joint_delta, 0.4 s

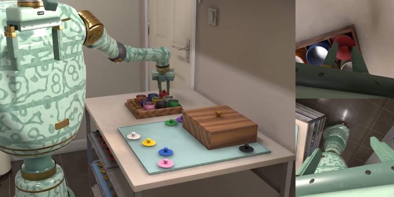R joints 130 53 -89 117 -106 134 -161, 344 -226 480, 0 0 -100, 0 -100 0, 110. L joints -30 53 62 44 70 -84 -112, 13 832 73, -8 23 -97, 92 40 2, 30. Torso joints 394. Base. Camera 1042 -780 670, -55 77 -32, 82 57 -1

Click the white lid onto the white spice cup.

L448462546644526390659500
